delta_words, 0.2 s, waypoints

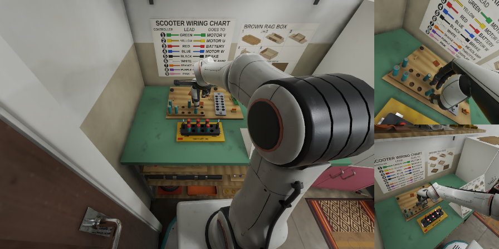R 50 536 631, 0 100 -2, 0 2 100, 27, tips 21 42 176, 34 91 178, 9 91 178, -14 57 94, -30 55 84. Base. Camera 635, 0 75 66, 100 0 0

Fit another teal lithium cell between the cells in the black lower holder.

R right 0 tipaway 0 open 1t500500500i500500500m500500500r500501499l501500499 B500500500
